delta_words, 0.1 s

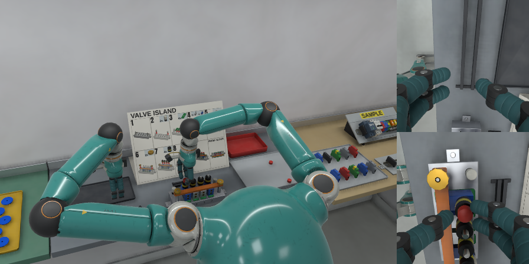R 10 868 941, -2 100 4, -36 -4 93, 19, tips 0 -19 146, 12 16 146, -12 18 147. L -225 828 820, 0 100 0, -35 0 94, 28, tips 0 23 145, 12 -22 147, -12 -23 147. Base. Camera 982, 4 57 82, 100 -7 0

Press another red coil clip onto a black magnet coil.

R right 15 up 18 away 8 open 5t500498500i500503500m500502500 L right 0 open 1t500499500i500500500m500500500 B500500500
